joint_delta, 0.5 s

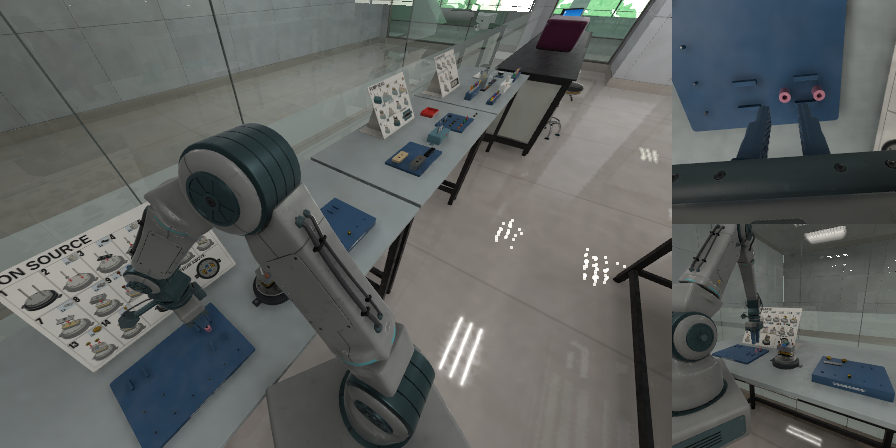R joints -33 30 18 112 -15 40 -60, 378 346 81, 1 0 -100, 87 50 1, 26. Torso joints 535. Base. Camera -1 120 698, 65 -26 -71, -37 -93 0

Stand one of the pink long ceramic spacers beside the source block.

R488537486506481458516496 B500500500
